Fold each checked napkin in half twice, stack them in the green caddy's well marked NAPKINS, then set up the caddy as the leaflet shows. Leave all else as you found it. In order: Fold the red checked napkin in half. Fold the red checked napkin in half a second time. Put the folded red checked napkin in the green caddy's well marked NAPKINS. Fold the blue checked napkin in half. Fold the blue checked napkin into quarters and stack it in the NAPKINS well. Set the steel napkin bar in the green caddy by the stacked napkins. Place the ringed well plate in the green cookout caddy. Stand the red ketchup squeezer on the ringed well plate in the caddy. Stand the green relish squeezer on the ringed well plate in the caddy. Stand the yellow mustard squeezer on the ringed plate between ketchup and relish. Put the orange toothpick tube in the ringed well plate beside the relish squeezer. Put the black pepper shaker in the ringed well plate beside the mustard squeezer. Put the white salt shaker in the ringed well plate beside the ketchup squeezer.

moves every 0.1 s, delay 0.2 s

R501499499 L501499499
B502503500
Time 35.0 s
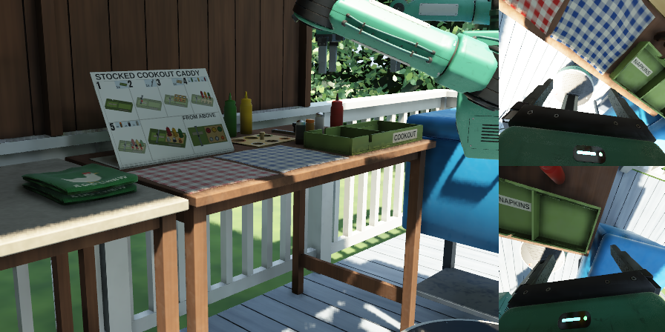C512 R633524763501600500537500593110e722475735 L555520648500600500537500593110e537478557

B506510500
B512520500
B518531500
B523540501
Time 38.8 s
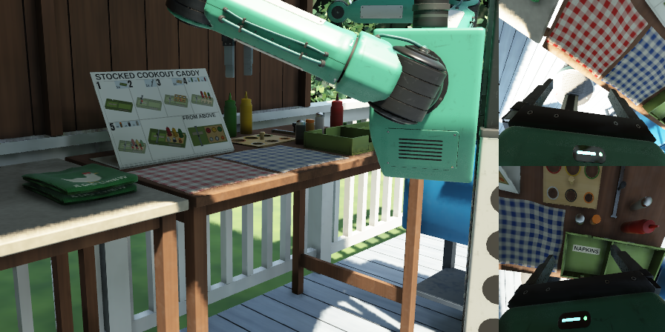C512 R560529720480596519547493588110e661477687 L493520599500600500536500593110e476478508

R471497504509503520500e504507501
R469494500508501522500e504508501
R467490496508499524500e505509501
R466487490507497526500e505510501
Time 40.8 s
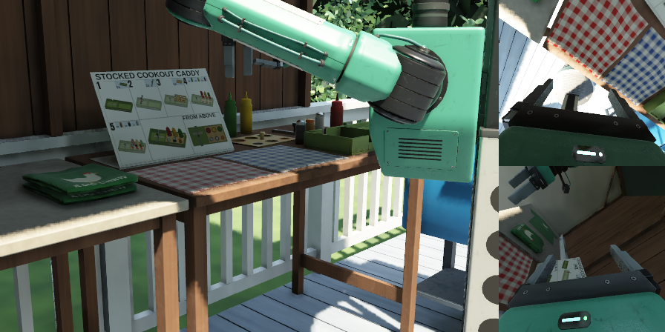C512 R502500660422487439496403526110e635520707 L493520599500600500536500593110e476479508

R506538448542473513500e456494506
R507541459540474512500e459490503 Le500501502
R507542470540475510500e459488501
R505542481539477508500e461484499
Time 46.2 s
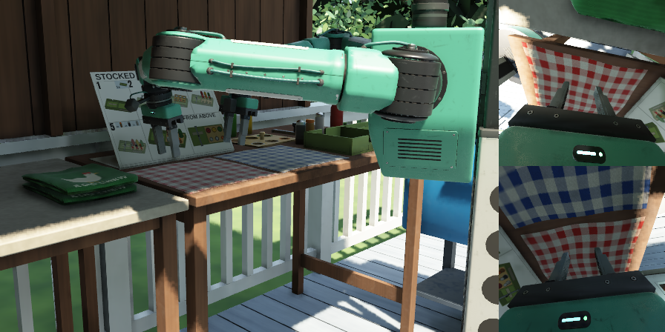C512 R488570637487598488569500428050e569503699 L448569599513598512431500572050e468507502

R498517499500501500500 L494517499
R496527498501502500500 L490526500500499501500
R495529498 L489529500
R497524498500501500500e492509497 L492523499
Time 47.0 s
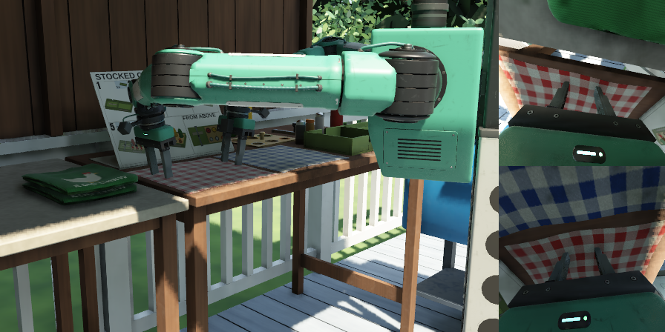C512 R487585637487598488567500426050e566509698 L443584599512598513430500571050e468516504

hold
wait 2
L501501499
R500502499 L501502499
L501503500
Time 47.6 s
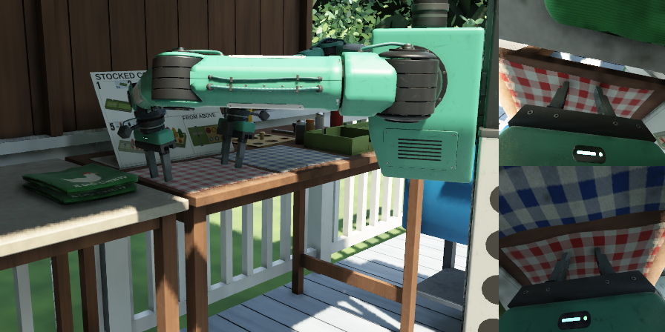C512 R486586637487598488567500426050e565509698 L443585599512598513430500571050e468517504

L501503500
hold
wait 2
R500502499500500499500
hold
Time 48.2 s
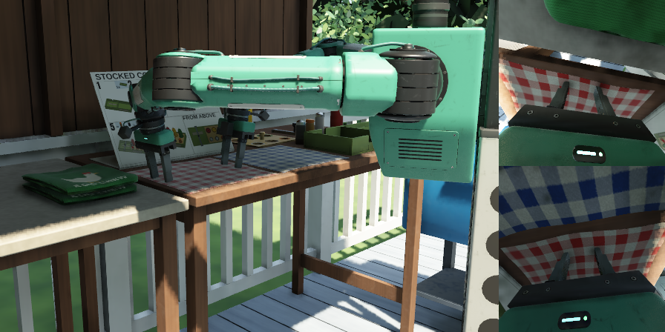C512 R486586637487598488567500426050e565509698 L443585599512598513430499571050e468517505

hold
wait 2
R500502499499500500500
R500502499499500500492 L501503499499500500492
hold
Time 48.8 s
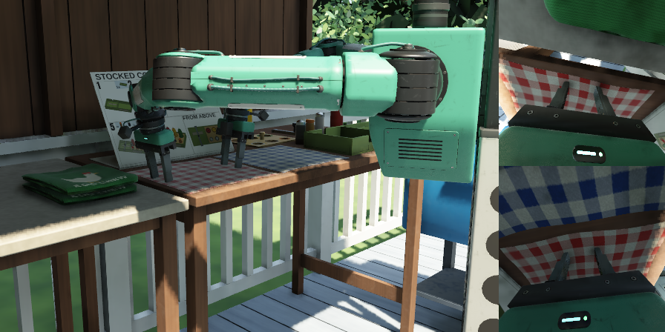C512 R486586637488599488567499426050e565509698 L443585599512598513430499571050e468517505

R501503499500500500492 L501503499500500500492
L501503499500500499492
R501502499500500500492
L501503499500500500492
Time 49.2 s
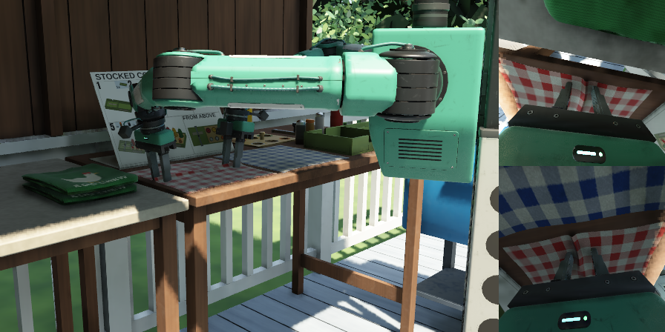C512 R486586637488599487567499426036e565510698 L443585599512599512430499571035e468517505

R501503500500501500492
L501503499500500500492
R501503500500500500492
L501503499500500499492
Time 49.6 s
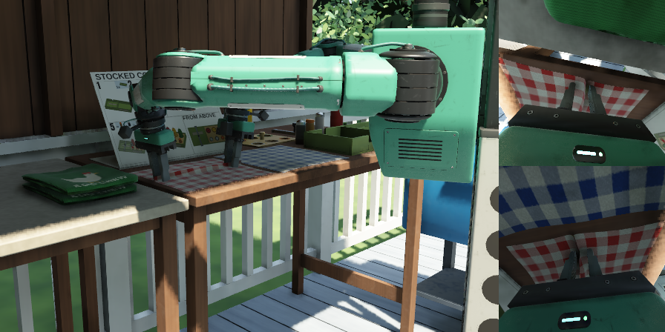C512 R486586637488598488567499426021e565510698 L443585599512599512430499571020e468517505

R500503500500500499494
L501503499500500500495
R501503499500500500497
L501503499500500500497
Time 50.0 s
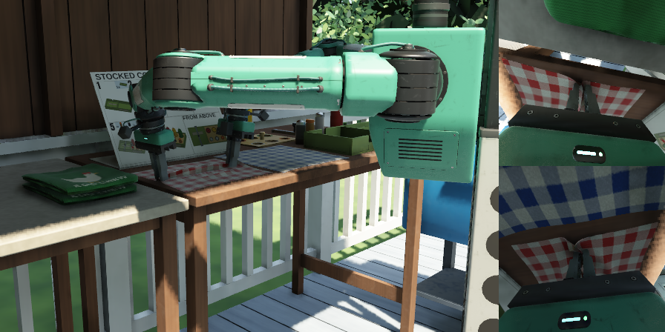C512 R486586637489599487567498426006e565510698 L443585599512598513430500571005e468517505

hold
hold
R501503500500500500497
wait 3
R500496500 L499495500
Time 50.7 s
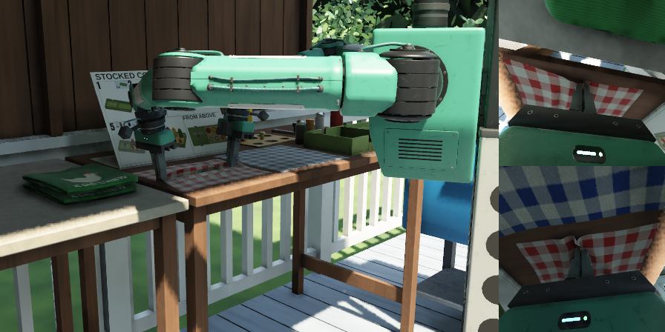C512 R486586637488598487567499426002e565510698 L443585599512598513430499571003e468517505

R499486502 L498485502
R495469506 L494468506
R491455509 L491453510
R486448515 L485445517
R480446521e497479495 L479444523
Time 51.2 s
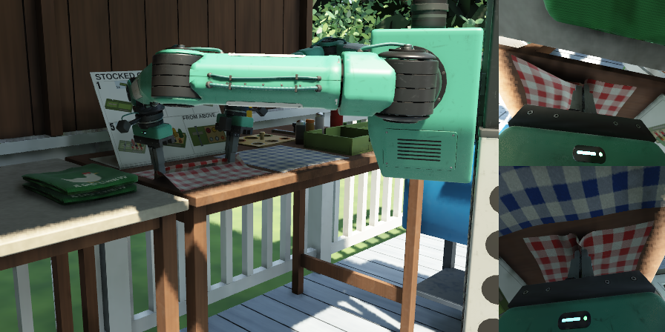C512 R484578639488598487567499426002e566506698 L441577601512598513430500571002e468512508

R478449523e494480493 L478449524
R479454522e492483492 L480455521
R486465515 L487468513
R492476508 L494481505
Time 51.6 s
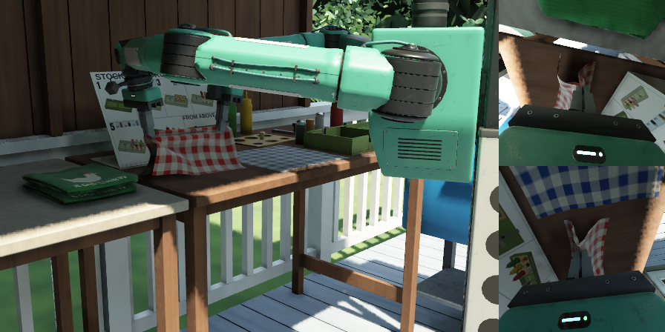C512 R476557648488598487568498426002e566498696 L433555610513598512430500571002e473503524

R501494497 L505500494
R509509489 L514515485
R517521481 L520526477
R522527477 L523529474
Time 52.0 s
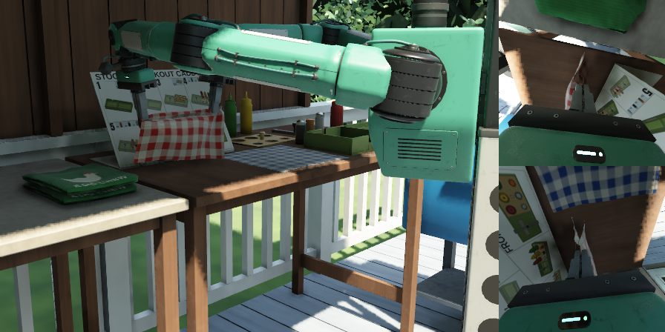C512 R474550650488598487568499426002e565496696 L432550612512599512430500571002e473502522

R525531475 L526531472
R525530474 L526530473
R525530474e499508501 L526531472e495510468
R525529474 L526530473
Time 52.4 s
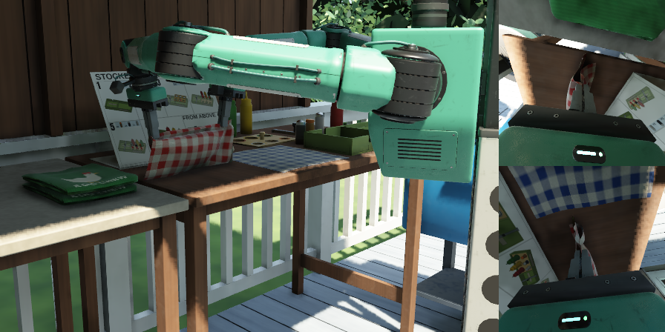C512 R483561641488598488567499426002e568500698 L441563601512599513430499571002e468507505

R524528474 L525529474
R524528475 L523527475
R521525477 L521522478
R519520480 L518517481
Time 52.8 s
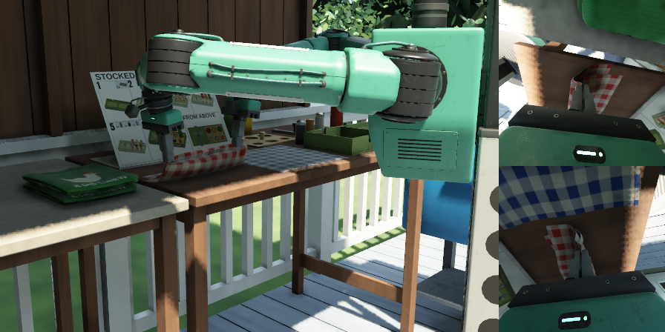C512 R493574630488598488567499426002e567504698 L451575591512599513430499571002e467511492

R517515483 L515511485
R515512485 L511508488499500500510
R511507489 L507503492499500500504
R507503493500500500510 L505501495500500500507
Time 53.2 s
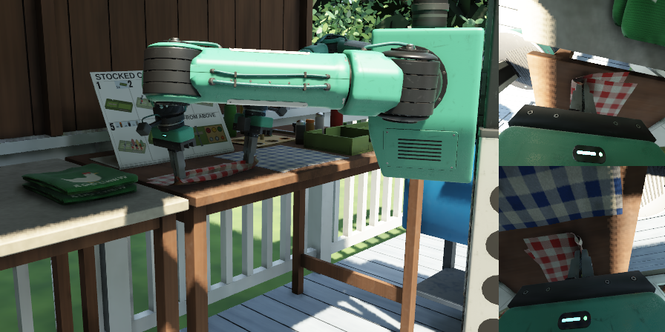C512 R500582622488598487567499426002e565507698 L458582583512598513430499571002e467513485

R503500496500500500507
R502498498500500500512 L503498498500500500509
R502497498 L504496496
R503497497500500500504e498495498 L506495493
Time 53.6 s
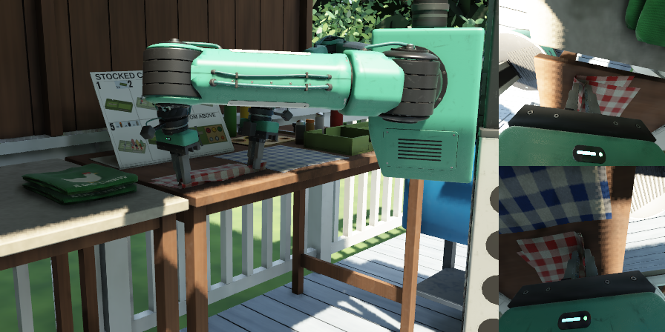C512 R502583620488598488567499426009e565507697 L459583582512599512430499571020e468513483

R507497493e498496499 L510496489
R510496489e496498497 L514495486500501500506
R512494487e497499499 L512484488
R512489488500500500508e497495497 L508471491501503501500
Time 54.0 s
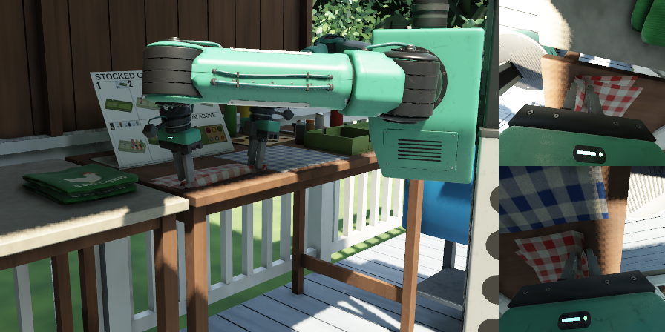C512 R504582618488598487567499426020e564506697 L462582578512599512430500571026e468512479

R508475493499497500500e503488500 L504457494506514504500
R501463501499492500500 L502453494510527507500
R491457513497481501500 L499453495513534511500
R484459522496471501500 L499460496512534513503
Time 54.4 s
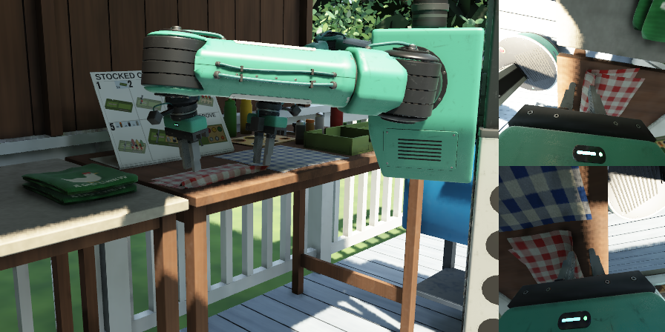C512 R508575614488598486570498428028e566501697 L465568575510598516440493580026e470506472

R478461528495465503500 L500470500509530512500
R477464527495463503503 L501479503506525511500e503494493
R476474520496465503500 L503488505504520509500
R475483512497467503506e483502492 L505492508503517509505
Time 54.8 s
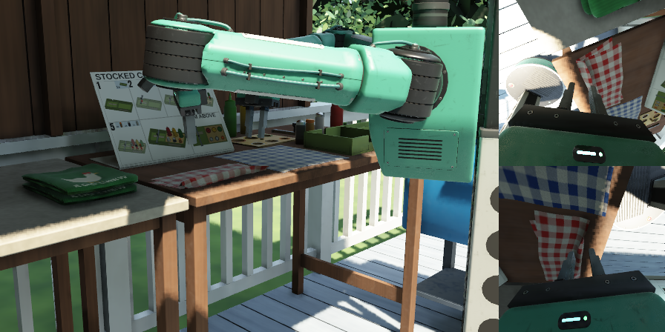C512 R501559623493597477593498462028e572501700 L465554574503596528484473595029e472503465

R471495503499469503500 L507499514501519511500
R468504496500468502507 L510506521499522514508
R462517487502466501500 L517518533496528517500
R457525481502465500506 L522526543494531520506
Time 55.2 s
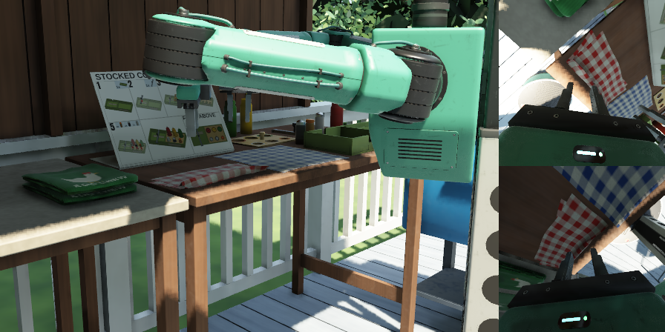C512 R489553628501596471600501508042e562503695 L467552579497595531516470594042e471502470

R458528479502466499500 L523529545492531520500
R462525480501469499500 L521526542492528519500e497496559
R473518485501478500500 L516519530494520514500
R484511491500487500500 L511510518496513508500
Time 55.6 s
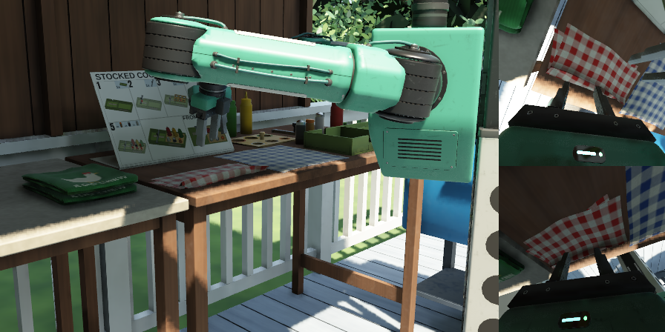C512 R471563621516596477584500555048e541509679 L475563596483595526560489579048e468501493

R493504495500494500500 L506504507498506504500
R498500498500498500503 L502501502499502501503
L500499500500500500500
hold
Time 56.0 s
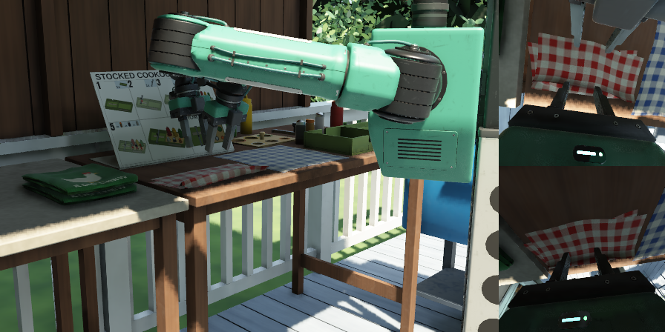C512 R465568617520596479573499568048e535511674 L479567603476594524573501568048e469501500

hold
L501499499
hold
hold
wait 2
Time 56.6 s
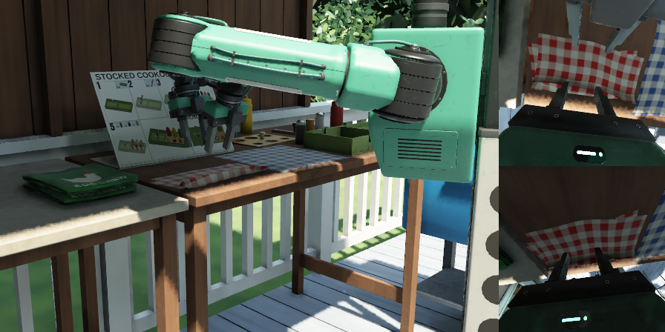C512 R465568618520596479573500568051e535511674 L479567603477594524573500568051e469501500

hold
R501500500
hold
R501499500
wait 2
L496503497500500500506
L489507493499500499523
L478514486498500498500
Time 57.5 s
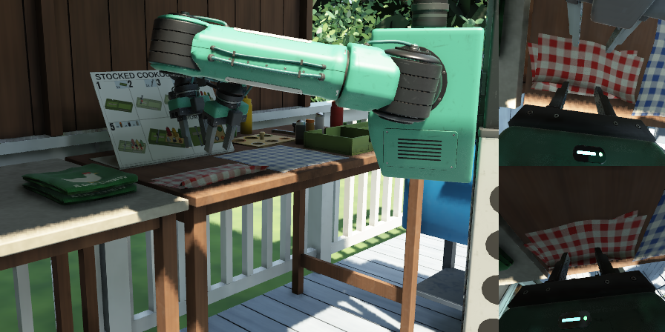C512 R465568618520596479573500568051e535511674 L478567603477594524573500568051e469501499

L470519482498500497510
L471521483498501497500
L478520487498501498500
L488519492
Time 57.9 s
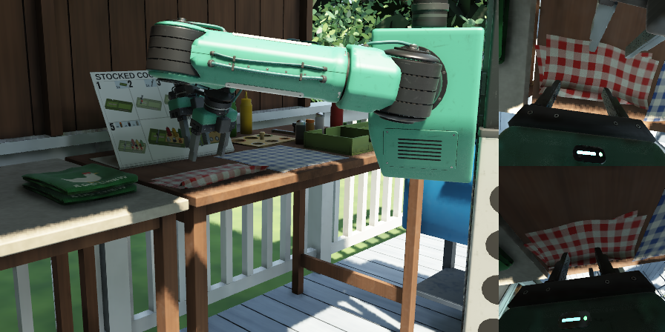C512 R465568618520596479573500568051e535511674 L468574597480596522573500568084e468506493

L496520495
L503515494
L508509491
L511503489
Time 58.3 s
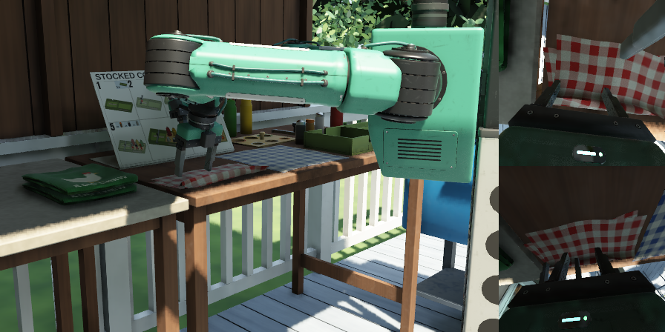C512 R465568618520596479573500568051e536511674 L464582594481596521574500568084e467511491

L512500489
L511499488
L511499488
L512499488
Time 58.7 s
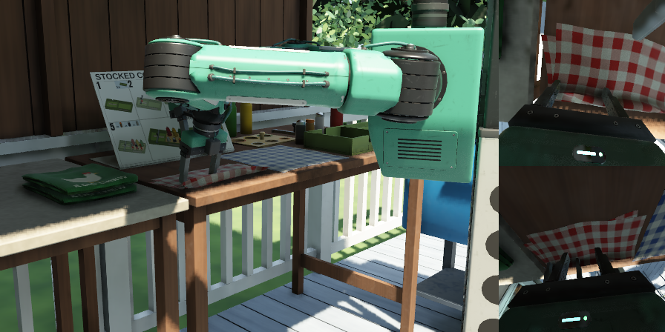C512 R465568618520596479573500568051e535511674 L468584590481596521574500568084e467511487

L512498489500500500497
L512496489
L512493491500500500492
L511483496
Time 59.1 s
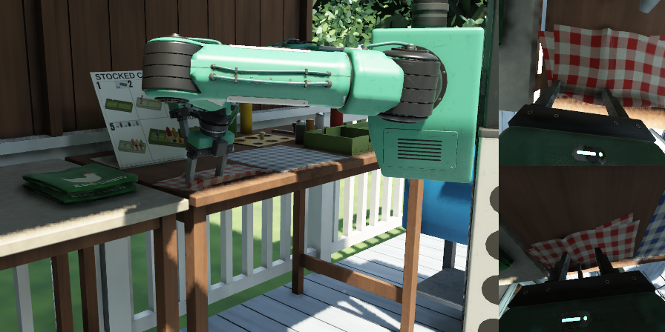C512 R465568618520596479573500568051e535511674 L472583585481596521573500568081e468510483

L510474503500500500492
L511471514500500501500e500483513
L513475524501500501492e500484525
L514479535503500502500
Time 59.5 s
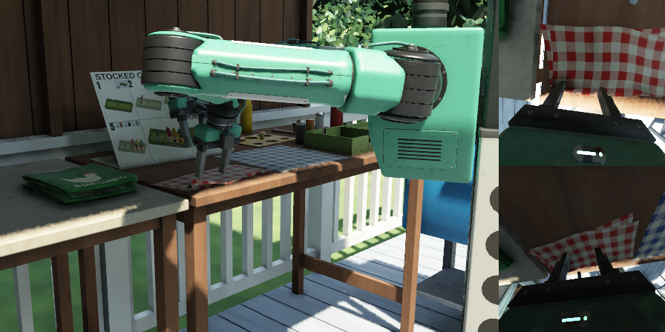C512 R465568618520596479573499568051e535511674 L476576584481596521573500568065e468505484

L514484540503500503493
L511488533503500503500
L508492521502500502500
L504495510
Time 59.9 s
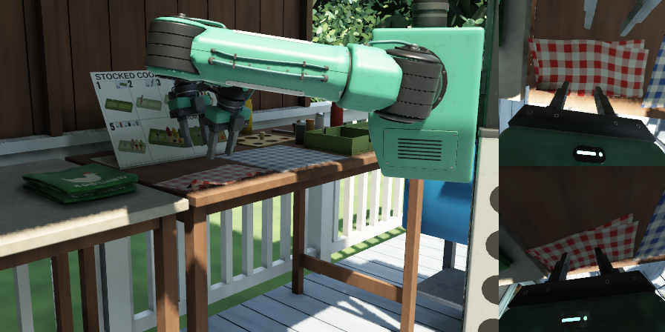C512 R465568618520596479573499568051e535511674 L482568599478595524574500568050e468501498

R501499499 L502498503
hold
hold
hold
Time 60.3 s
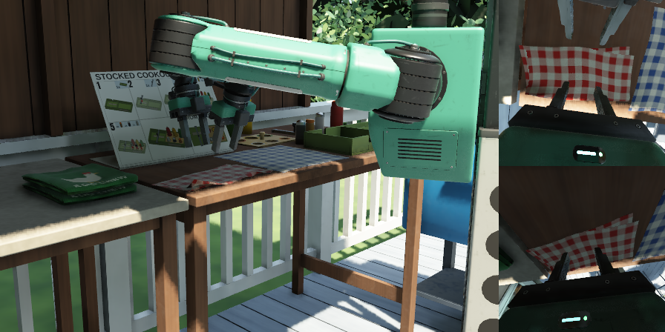C512 R465568618520596479573500568051e535511674 L483567603477594525573500568050e469501501

R505505496500498501500 L504506498500498500500
R509513492501496501500e500504500 L507513496500496500500
R515524486501493501500e500509500 L512525493500493500500
R519531482500491501500e498514499 L514532491500490500500
R518530483500491500500 L513532492500491500500
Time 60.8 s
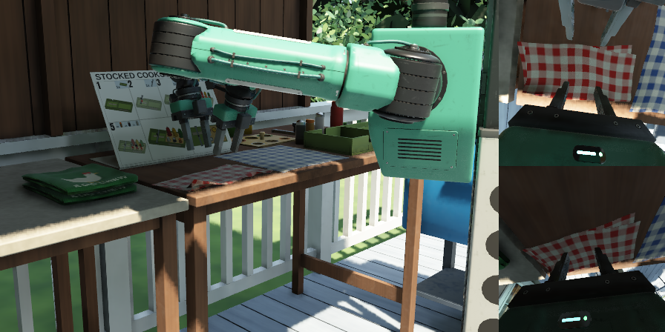C512 R467571616520596481570500571051e536512674 L485571602476594524571500571050e468504502

R513522488500494500500 L509522495500494501500
R507517493500497500500 L506517496
R503512498 L502511498500499500500
R501506500 L501506499
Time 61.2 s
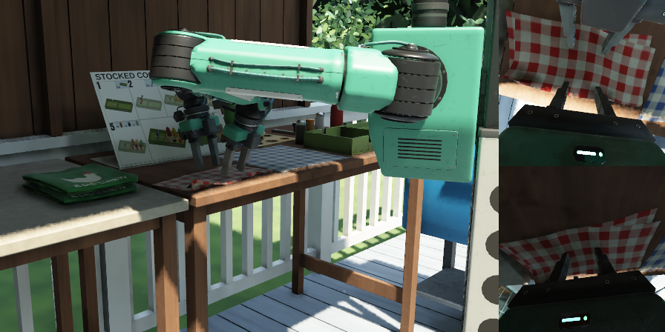C512 R473583610521596483562500578051e535518674 L489583599473594521562500578050e468509504

L501502500
R501499499500500500497
R501499499500500500496
R500499499500500500509
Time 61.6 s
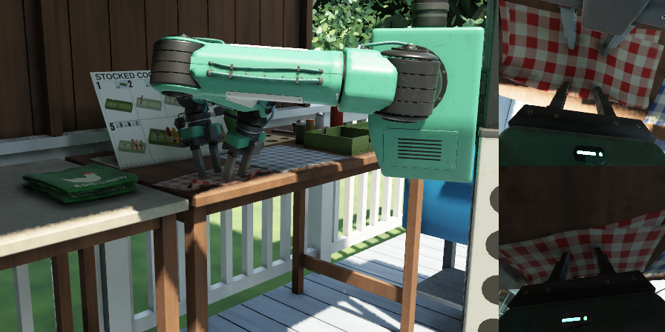C512 R474585610521596483562500578051e535519674 L489585599473594521562500578050e468510504

hold
hold
hold
R501500500
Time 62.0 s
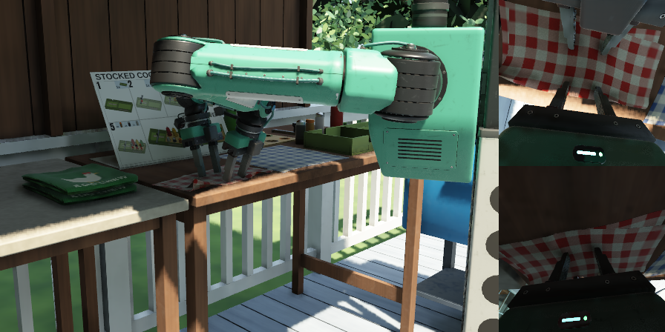C512 R473586610521596483562500578050e535519674 L489585599473594521562500578050e468510504

R502502499 L500501500
R502504499
L500502500
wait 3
R502505499500500500492 L500502500500500500492
hold
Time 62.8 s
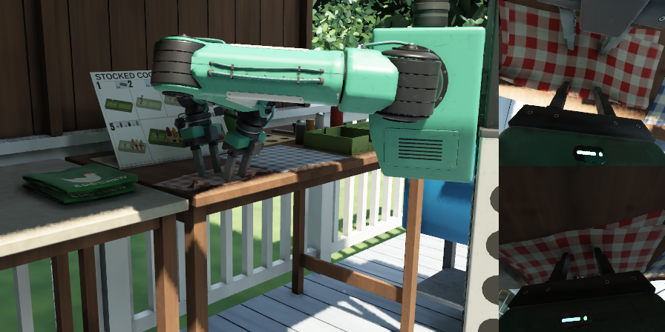C512 R474586609521596483562500578050e535519674 L489585599473594522562500578050e468510504

R502504500500500500492 L500502500500500500492
hold
R501504500500500499492 L500502499500500500492
hold
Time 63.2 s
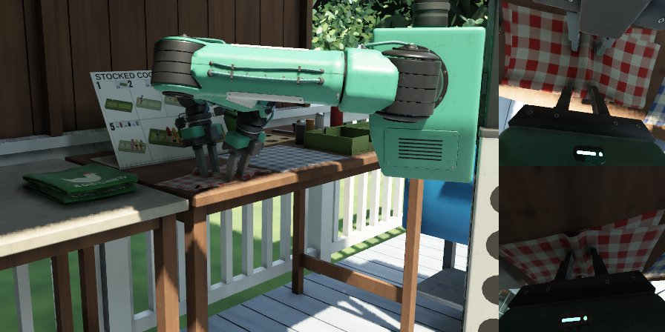C512 R474586609520596483562501578035e536519674 L489585599473594522562500578035e468510504

R501505500500500500492 L500502499500500500492
hold
R502504500501500500492 L501502500500500500492
hold
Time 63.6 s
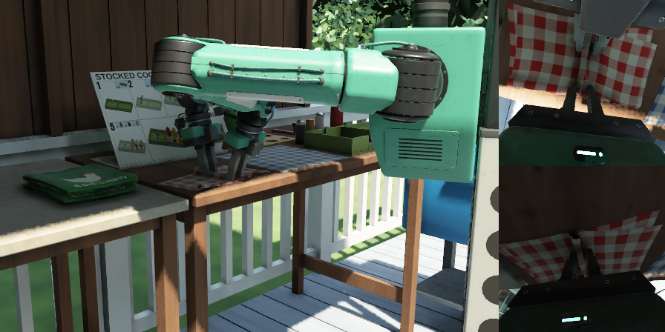C512 R474586609521596483562501578020e535519674 L489585599473594522562500578020e468510504

R501504500500500499495 L501502500500500500495
hold
R502504501500500500496 L501502499499500500496
hold
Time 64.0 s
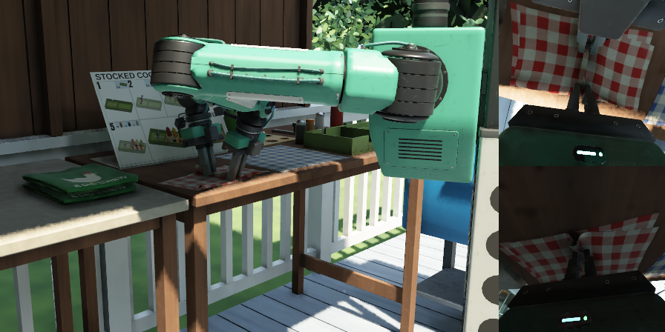C512 R474586609521596483562501578010e535519674 L489585599473594522562500578010e468510504

R502505501501500500497 L500502499500500499497
L500502499500500499497
L500502499500500500497
R501504501500500499500 L501502500500500500497
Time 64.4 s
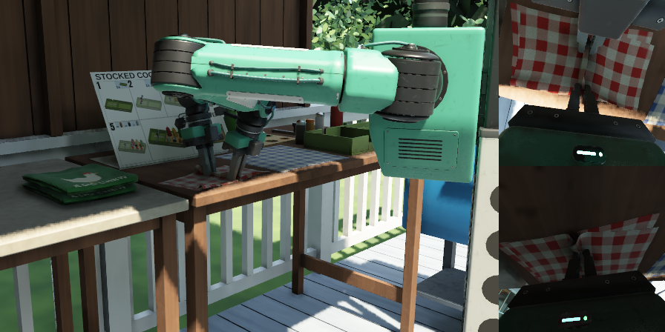C512 R474586609520596483562501578009e535519674 L489585599473594522562499578009e468511504

L501502500500500500497
L500502499499500500497
hold
hold
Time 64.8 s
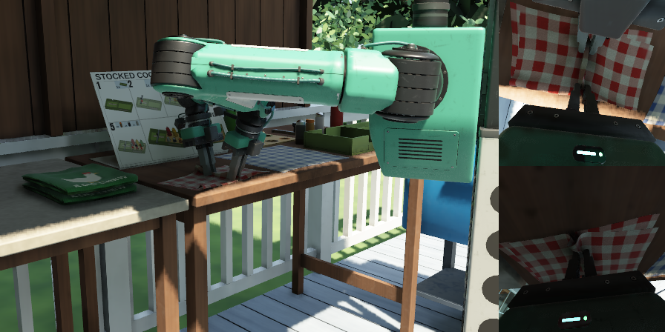C512 R474586609521596483562501578009e535519674 L489585599473594522562499578009e468510504

R500500500500500500500
hold
R501500500500500500497
R501500500500500500497
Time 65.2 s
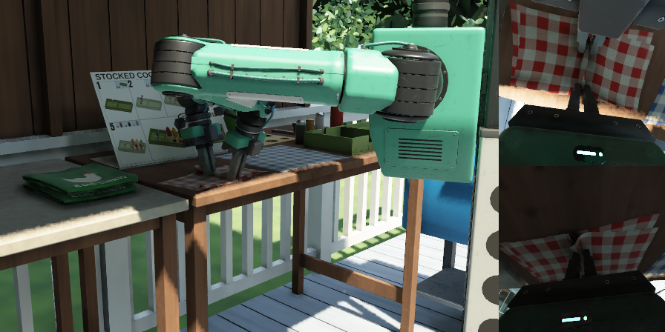C512 R473586609521596482562501578009e535519674 L489585599473594521562500578009e468510504

R501500500500500500497
hold
R501499500500500500497
R500499500500500500497
R500499500500500500497
R500500499500500500497
R501500499500500500497
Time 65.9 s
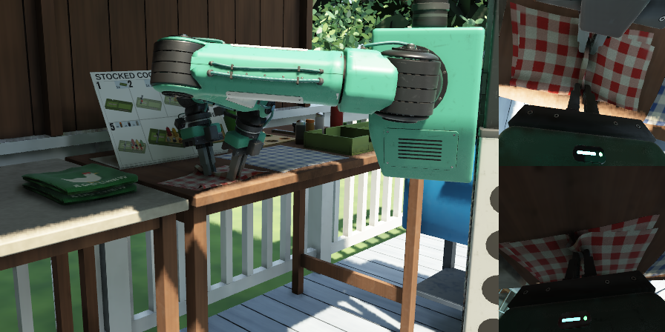C512 R474585609521596482562501578009e535519674 L489585599473594521562500578009e468510504

R501499499500500500540
R501499500500500500540
R500500500500500500539
hold
R501499499
